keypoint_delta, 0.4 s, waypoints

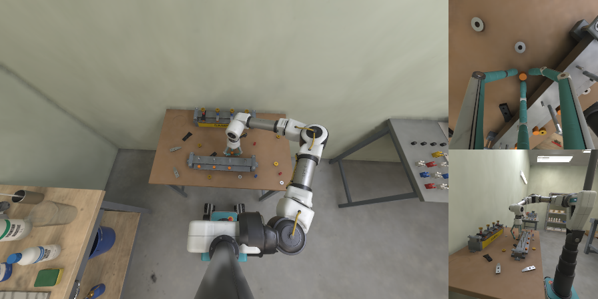R 50 1013 434, 0 100 0, 1 0 -100, 28, tips 0 -21 199, 18 10 200, -17 10 200. Base. Camera 1028, 0 91 41, 100 0 0

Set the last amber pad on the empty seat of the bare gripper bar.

R500502500500500486500500517t500507500i492495500m508495500 B500500500
